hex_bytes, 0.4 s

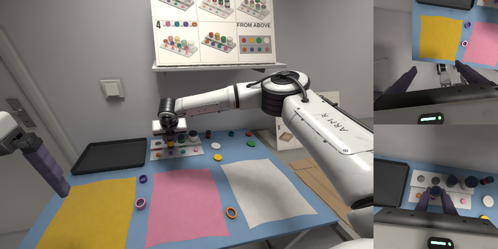R -80 409 510, -8 87 49, 99 0 17, 34. L -309 251 129, 0 100 0, 91 0 42, 128. Base. Head -25 32. Camera 491, 0 53 85, 100 0 0

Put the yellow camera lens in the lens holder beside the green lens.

8047D5808800800800FFE800800800800800800000800800800800800
